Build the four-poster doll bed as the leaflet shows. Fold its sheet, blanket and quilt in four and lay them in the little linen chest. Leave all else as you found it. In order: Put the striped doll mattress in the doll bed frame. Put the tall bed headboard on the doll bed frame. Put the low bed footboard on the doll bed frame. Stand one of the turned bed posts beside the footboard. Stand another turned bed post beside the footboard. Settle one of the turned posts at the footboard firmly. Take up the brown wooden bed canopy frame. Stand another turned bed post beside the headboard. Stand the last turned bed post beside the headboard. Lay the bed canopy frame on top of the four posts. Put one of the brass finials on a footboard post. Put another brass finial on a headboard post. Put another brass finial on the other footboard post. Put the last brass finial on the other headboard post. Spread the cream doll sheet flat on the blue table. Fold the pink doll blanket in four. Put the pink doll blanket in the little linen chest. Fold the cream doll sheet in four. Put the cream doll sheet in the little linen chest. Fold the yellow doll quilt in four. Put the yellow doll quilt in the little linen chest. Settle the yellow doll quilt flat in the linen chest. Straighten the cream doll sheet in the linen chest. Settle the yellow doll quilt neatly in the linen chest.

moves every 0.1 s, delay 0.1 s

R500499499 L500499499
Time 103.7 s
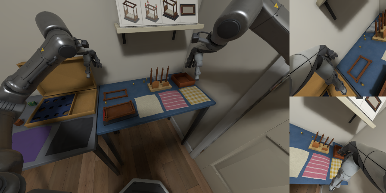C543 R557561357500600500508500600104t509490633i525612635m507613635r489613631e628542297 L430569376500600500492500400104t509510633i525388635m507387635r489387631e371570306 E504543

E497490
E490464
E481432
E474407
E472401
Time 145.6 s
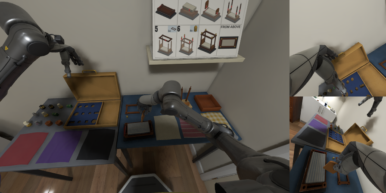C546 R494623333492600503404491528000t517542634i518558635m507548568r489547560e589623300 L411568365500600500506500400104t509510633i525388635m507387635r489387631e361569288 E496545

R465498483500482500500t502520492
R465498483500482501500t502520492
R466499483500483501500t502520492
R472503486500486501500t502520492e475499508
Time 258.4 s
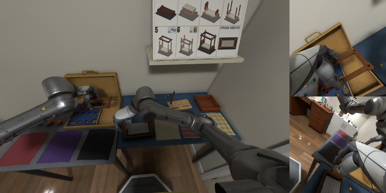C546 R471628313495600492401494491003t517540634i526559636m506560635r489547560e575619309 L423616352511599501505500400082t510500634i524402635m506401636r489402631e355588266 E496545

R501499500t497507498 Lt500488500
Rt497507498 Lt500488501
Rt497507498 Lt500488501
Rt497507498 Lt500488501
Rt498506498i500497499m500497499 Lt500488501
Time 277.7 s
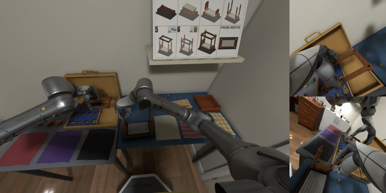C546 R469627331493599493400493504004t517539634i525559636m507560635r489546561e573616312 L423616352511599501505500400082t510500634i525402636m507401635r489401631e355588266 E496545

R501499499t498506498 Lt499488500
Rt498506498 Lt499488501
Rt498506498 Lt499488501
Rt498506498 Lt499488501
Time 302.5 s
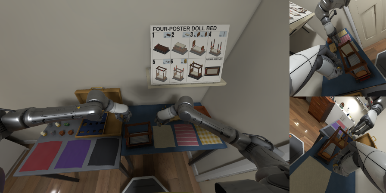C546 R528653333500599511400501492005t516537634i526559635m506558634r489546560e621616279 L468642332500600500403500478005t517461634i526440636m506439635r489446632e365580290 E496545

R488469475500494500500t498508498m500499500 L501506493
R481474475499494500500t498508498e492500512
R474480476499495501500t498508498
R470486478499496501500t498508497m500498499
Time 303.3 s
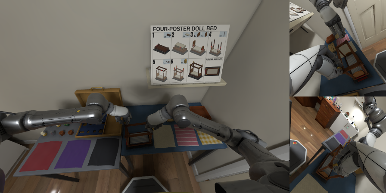C546 R510642317498599511402500481005t516537634i526559635m506559635r489546560e611620287 L468644331500600500403500478005t517461634i526440636m506439635r489446632e365581289 E496545

R496507498t498508497
Rt498508497
Rt498507498
R500499500t498507498
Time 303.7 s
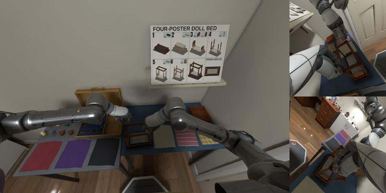C546 R509644317498599511402500481005t516538634i526559635m506559635r489546560e610621286 L468644331500600500403500478005t517461634i526440636m506439635r489446632e365581289 E496545

Rt497507498
R500499499t497508498
R501500499499500498500t497508498 L500500499
R501501499498500496500t497508498 L500501499501500499500
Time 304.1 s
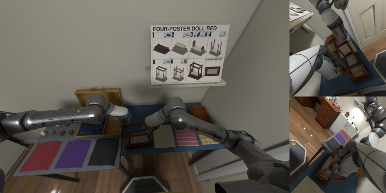C546 R509644317499599510402501482005t516537634i526559635m506559635r489546560e610621287 L468644331500600500403500478005t517461634i526440636m506439635r489446632e365581289 E496545

R500502500498500494500t497508497 L500502499
R500502500498500493500t497508497 L499502499501500499500
R500501500498500495500t497507497 L500502499501500499500
R501500499t497507498 L500502499501500499500
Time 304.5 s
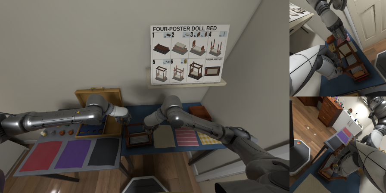C546 R509645317507600507402508481005t516537634i526559635m506559635r489546560e607619291 L468645331501600501403502478005t517461634i526440636m506439635r489446632e365582288 E496545

Rt497507498
Rt497508498 L500500498
Rt497508498
Rt497508498
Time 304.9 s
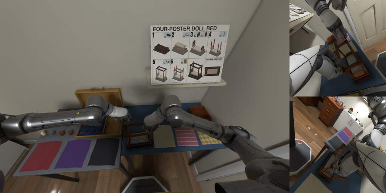C546 R510645317507600507402508481005t516537634i526559635m506559635r489546560e607619292 L468645331502600502403502478005t517461634i526440636m506439635r489446632e364583287 E496545

Rt497508498
Rt497508498
Rt496507497
R500500499t496507497
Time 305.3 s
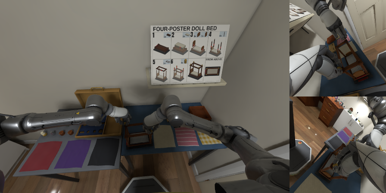C546 R510645317507600507402508481005t516537634i526559635m506559635r489546560e607619291 L468645331502600501403502478005t517461634i526440636m506439635r489446632e364583287 E496545

Rt496508497
Rt496508498
Rt496507498
Rt496507498
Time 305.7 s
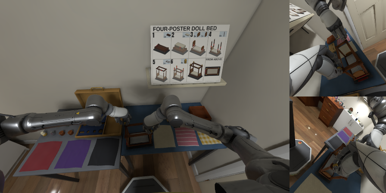C546 R509645317507600507402508481005t516537634i526559635m506559635r489546560e607619291 L468645331502600501403502478005t517461634i526440636m506439635r489446632e364583287 E496545

Rt496508498
R501500499t496508498 L501500499
R501501499t496508498 L502501499
R501502499t496507498
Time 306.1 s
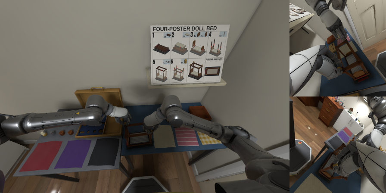C546 R510646317507600507402508481005t516537634i526559635m506559635r489546560e607619291 L468646331502600501403502478005t517461634i526440636m506439635r489446632e364583287 E496545

Rt496507497 L501501499
R500501498t496508497 L500501499
R500501498t496508498 L500501498
R500501499t496507498 L501501498
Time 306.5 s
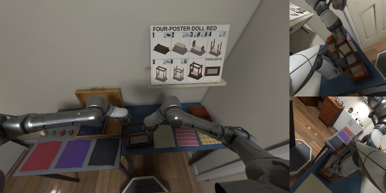C546 R510646317507600507402508481005t516537634i526559635m506559635r489546560e607620291 L468646331502600501403502478005t517461634i526440636m506439635r489446632e365584287 E496545

R501501499t496507498 L501501499
R501501499t496508498 L501501499
R501501499t496508498 L500501499
R500501499t496508498 L500501499
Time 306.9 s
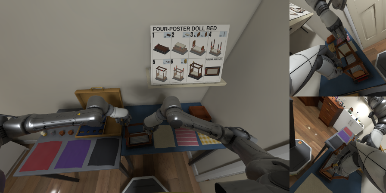C546 R510647317507600507402508481005t516537634i526559635m506559635r489546560e607620290 L468647331502600501403502478005t517461634i526440636m506439635r489446632e365584287 E496545

R500501499t496507497 L500501499
R500501499t496507497 L501501499t501490497i498507498m500503499
R500501499t496507497 L501501499
R500501499t496508498 L501501499
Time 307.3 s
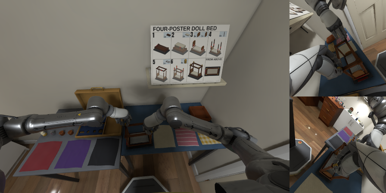C546 R510648317507600507402508481005t516537634i526559635m506559635r489546560e607620290 L468648331502600501403502478005t517461634i525440636m506439635r489446632e365585287 E496545

R501501499t496508498 L500501499
R501501498t496508498 L500501499
R501502498t496507498 L500501499
Rt496507498 L501501499
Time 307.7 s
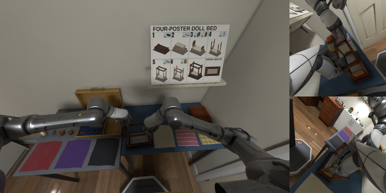C546 R510648317507600507402508481005t516537634i526559635m506559635r489546560e607620290 L468649331502600501403502478005t517461634i525440636m506439635r489446632e365585287 E496545

R500502499t496507498 L501502499
Rt496508498
Rt497508498 L500501499
R501499499t497508498m500499500 L500499499
Rt497508497
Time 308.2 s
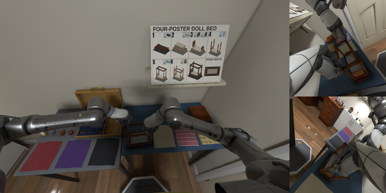C546 R510649317507600507402508481005t516537634i526559635m506558635r489546560e607621290 L468649331502600502403502478004t517461634i525441636m506440635r489446632e365585287 E496545

Rt497508498
R500500499t496507497
Rt496507498
Rt496508498
Rt498504499i499498499 Lt500495499i499503499m500501500
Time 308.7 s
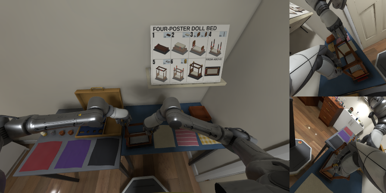C546 R510649317507600507402508481006t516537634i526559635m506559635r489546560e607620290 L468649331502600501403502478005t517461634i525441636m506439635r489446632e365585287 E496545

Rt500501500i500501500m500501500 Lt500501500i500501500m500501500
Rt500499500 Li500499500m500499500r500499500
Rm500501500
Rt500499500i500501500m500501500 Lt500500499i500499500m500498500r500498500
Rt500499500m500502500 Lt500501500i500499500m500498500r500498500
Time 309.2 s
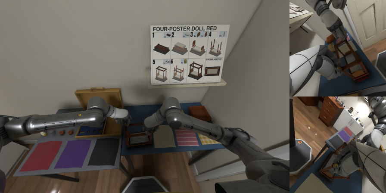C546 R510649317507600507402508481009t516536634i526561635m506560635r489546560e607620290 L468649331502600501403502478008t516463634i525439636m506438635r489445632e365585287 E496545

Rt499495500i500506500m500506500r500500501 Lt499505500i500495500m500495500r500495500
Rt499492500i500510500m500511500r500498505 Lt499508500i499490499m500492500r500489500
Ri500510500m500510500r500499506 Lt499508500i500489499m500491500r500483500
Rr500499506 Lt499504500i500493500r500487500
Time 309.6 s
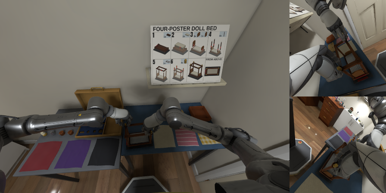C546 R510649317507600507402508481025t515529634i526570635m506570635r489545565e607620290 L468649331502600501403502478024t515470634i525430635m506430635r489433632e365585287 E496545

Rt500500499r500499505
Rt500501500r500499504
Rr500499503
hold
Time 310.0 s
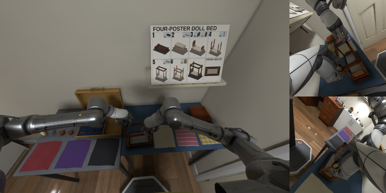C546 R510649317507600507402508481028t515529634i526572635m506573635r489543571e607620290 L468649331502600501403502478028t515471634i525427636m506427635r489426631e365585287 E496545

hold
R500491499 L500491499
R501482500 L500483499
R505475502 L497475498
R511476506501501501500t500499500i500501500m500501500 L493475496500501500500
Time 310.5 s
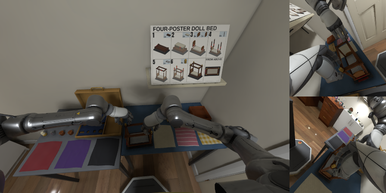C546 R510643318507600507402508481027t515529634i526573635m506573635r489543571e608618292 L468643331502600502403502478028t515471634i525427636m506427635r489426631e364582287 E496545

R523486513501503503500 L482483493500503500500
R534498520502505504500 L474494490499504501500
R540507524502507505500 L469501489499504501500
R539511525503507505500e528494471 L468503489499504501500
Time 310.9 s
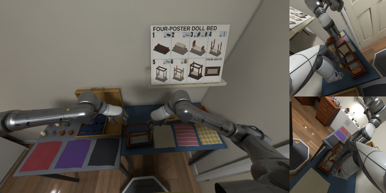C546 R522641325502600509401503488029t515528634i526573635m506573635r489543571e619612286 L458639328502600501402502482028t515471634i525427636m506427635r489426631e358573282 E496545

R533520524502506503500e517500476 L469507489499504501500
R526529524501505501500 L470511489499503501500
R521535524500505500500 L471517490499503501500
R518537523501505500500 L473520491
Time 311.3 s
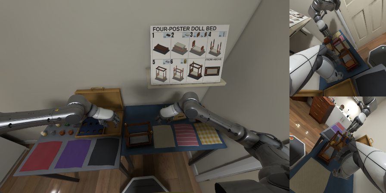C546 R533651336500600510400500496029t515528634i526573635m506573635r489543571e624613278 L445644324501600500401501487028t515471634i525427636m506427635r489426631e352567274 E496545

R517538521501505499500 L475522491500502501500
R517537522501505499500 L477522490500502500500
R516535525501505500500 L479520491500502500500
R514532530501505500500 L480518492
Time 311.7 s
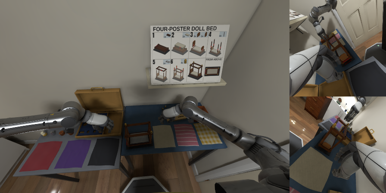C546 R541667345501599510400500503029t515528634i526573635m506573635r489543571e622616276 L435653321501600500401501490028t515471634i525427636m506427635r489426631e350567268 E496545

R509524537501504500500 L485514494500501501500
R506516543501503500500 L489510495500501501500
R503510546501502500500 L495505498500501500500
R502507546501502499500
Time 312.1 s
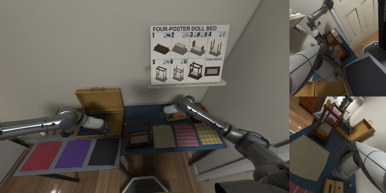C546 R544675362501599510400500507029t515528634i526573635m506573635r489543571e615617285 L431658319500600500400500491028t515471634i525427636m506427635r489426631e349567266 E496545

R501506546501502499500
R502506546501502500500
R502506546500502500500
R501507545500502500500
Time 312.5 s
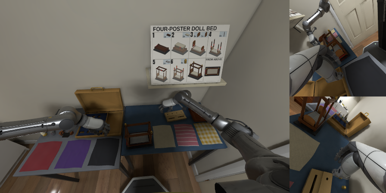C546 R545678381501600510400500510029t515528634i526573635m506573635r489543571e605615298 L431658319500600500400500491028t515471634i525427636m506427635r489426631e349567266 E496545

R500510542501502499500
R500515537
R500519526
R500521515501501500500
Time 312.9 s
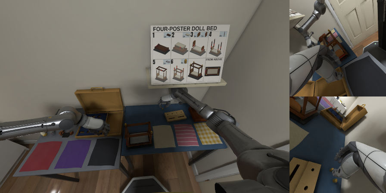C546 R545685397502600510401500511029t515528634i526573635m506573635r489543571e590611310 L431658319500600500400500491028t515471634i525427636m506427635r489426631e349567265 E496545

R500519505
R500514500
R501508499
hold
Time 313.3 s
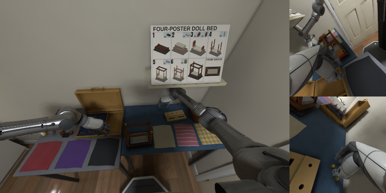C546 R545691398501599510401500512029t515528634i526573635m506573635r489543571e584612312 L431658319500600500400500491028t515471634i525427636m506427635r489426631e349567265 E496545

hold
R500498498
hold
hold
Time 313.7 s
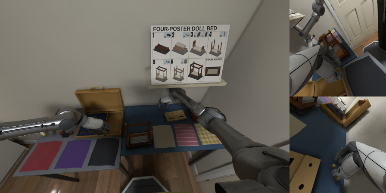C546 R545691398502599510401500512029t515528634i526573635m506573635r489543571e585612312 L431658319501600500400501491028t515471634i525427636m506427635r489426631e349567265 E496545

hold
hold
hold
R501498499
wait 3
R501501498t500501500i500499500m500499500
R500503498t500503500
R500504498
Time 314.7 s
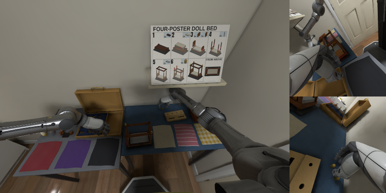C546 R545692398502599510401500512028t515529634i526573635m506573635r489543571e584612312 L431658319501600500400501491028t515471634i525427636m506427635r489426631e349567265 E496545

R500504498t501507498i499497499m500497499r500501498
R500504498t500502500i500497500m500497500r500501500
R500503497t500502500i500499500m500499500r500500501
Rt500505499i500498500m500498499r500500498
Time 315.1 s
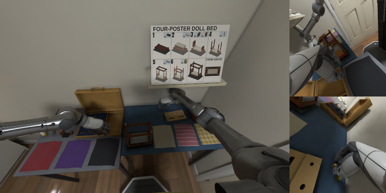C546 R545694398502599510401500512021t516533634i526570635m506570635r489544571e583612313 L431658319501600500400501491028t515471634i525427636m506427635r489426631e349567265 E496545

R501500498t500499500i500501500m500501500r500499500
Ri500499501m500500501
Rr500500502
Rt500500501i500499500
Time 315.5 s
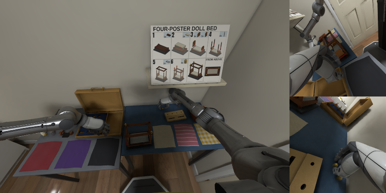C546 R545694398502599510401500512021t516533634i526570636m506570636r489543571e583612313 L431658319501600500400501491028t515471634i525427636m506427635r489426631e349567265 E496545

Rt501504501i500496500m500496500
Ri500494500m500494500
Rt501506500i500494500m500494500
Rt501506500i500493500m500494500
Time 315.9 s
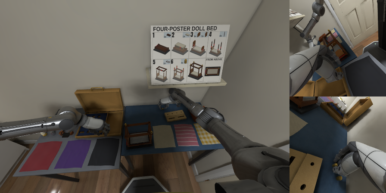C546 R545694398502599510401500512011t516537635i526564636m506565636r489544572e583612313 L431658319501600500400501491028t515471634i525427636m506427635r489426631e349567265 E496545

Rt501506500i500493500m500494500
Rt500500499i500498499m500494499
Rm500494500
Rt501508498i499494498m500499499r500500499
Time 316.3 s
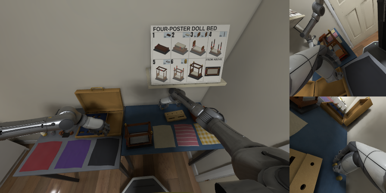C546 R545694398502599510401500512007t516537635i526562636m507558636r489544572e583612313 L431658319501600500400501491028t515471634i525427636m506427635r489426631e349567265 E496545

Rt502514497i498492499m500499499r500500497
Rt502512498m500500499r500500497
Rt501510498m500498499r500500497
Rt501509497i498492497r500500497
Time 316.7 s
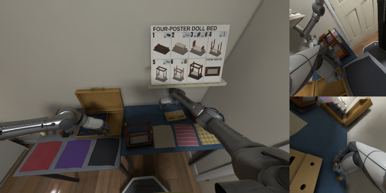C546 R545694398502599510401500512005t517539635i526561637m507559636r489544568e583612313 L431658319501600500400501491028t515471634i525427636m506427635r489426631e349567265 E496545

Rt501509497r500500497
hold
Rt501509497r500501498
hold
R501498498t501510497r500501498
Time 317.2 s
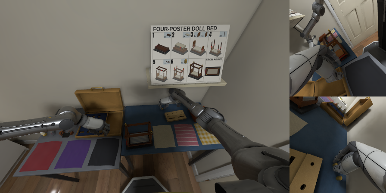C546 R545694398502599510401500512005t517539635i526561637m507559635r489544565e583612313 L431658319501600500400501491028t515471634i525427636m506427635r489426631e349567265 E496545

R501490498t501510497r500501498
R500482498t501510497
R500474493t501510497
R500472485500499501500t501510497r500500499
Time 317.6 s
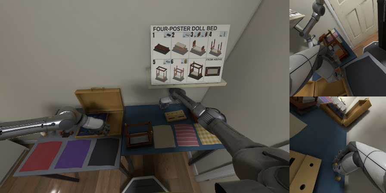C546 R545690398502599511401501512005t517539635i526561637m507559635r489546563e588612310 L431658319501600500400501491028t515471634i525427636m506427635r489426631e349567265 E496545

R498478473t501511497i498492497m500497498
R497485464t501512497i498491497r500501499
R496490458500499500500t501512497r500501499
R495491458t501512497
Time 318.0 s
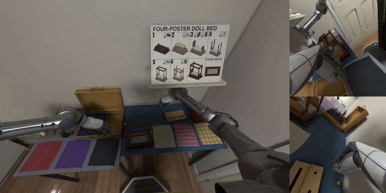C546 R544682387501599511401500512004t517539635i526561637m507558635r489546561e601616300 L431658319501600500400501491028t515471634i525427636m506427635r489426631e349567265 E496545

R495492458t501511496r500500499
R495493459499499501500t501511496 L500499499
R496492459t501511496
R495491458t501511497
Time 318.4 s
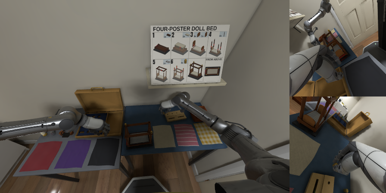C546 R541678370501599511401500510004t517540635i527561637m507559635r489546560e610619288 L431658319501600500400501491028t515471634i525427636m506427635r489426631e349567265 E496545

R496491458500499500500t501511497
R495490459t501511497m500498499
R494485462499498500500t501512497
R492479466t501512497
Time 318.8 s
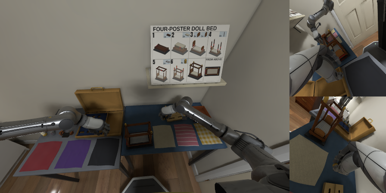C546 R539674354501599511400500509004t517539635i527561637m507559635r489546560e617620278 L431658319501600500400501491028t515471634i525427636m506427635r489426631e349567266 E496545

R490472473499498501500t501511496
R488467480500498501500t501511496
R488463485500498500500t501511496
R487462487499498500500t501511497
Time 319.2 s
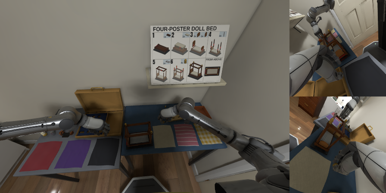C546 R535663344501599511400500507004t517540635i527561637m507559635r489546560e620618277 L431658319501600500400501491028t515471634i525427636m506427635r489426631e349567266 E496545

R487462488499498500500t501511497
R486462488t501511497
R481466488500498500500t501511497
R474471489t501511497
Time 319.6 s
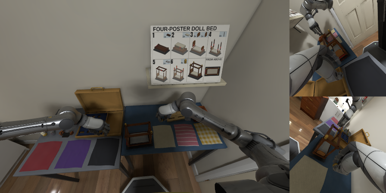C546 R529647339501599511400500505004t517539635i527561637m507559635r489546560e620614283 L431658319500600500400500491028t515471634i525427636m506427635r489426631e349567266 E496545

R467480491t501511497e476506522
R464487493t501511496e471511520
R467496495t501511496
R473502496t501511497
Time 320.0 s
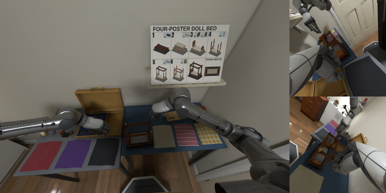C546 R515640336501599511400500503004t517540635i527561637m507559635r489546560e610617291 L431658319500600500400500491028t515471634i525427636m506427635r489426631e349567266 E496545

R482508497t501511497
R490509498t501511497
R496506498t501511497
Rt501511497
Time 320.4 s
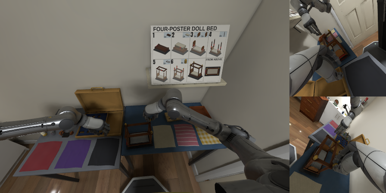C546 R508643336501599511400500503004t517540635i527561637m507559635r489546560e605620292 L431658319501600500400501491028t515471634i525427636m506427635r489426631e349567266 E496545

R501500499t501511497
Rt501511497
Rt501511497
Rt501511497m500498500
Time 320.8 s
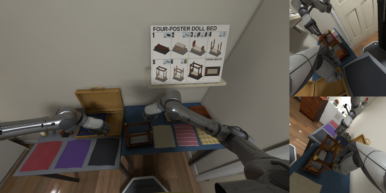C546 R508644336501599511400500503004t517540635i527561637m507559635r489546560e605621292 L431658319501600500400501491028t515471634i525427636m506427635r489426631e349567266 E496545

R500500499499500500500t501512497
R500501500497500499500t501511496m500498499
R500502501496500498500t501511496
R500502501495500498500t501511496
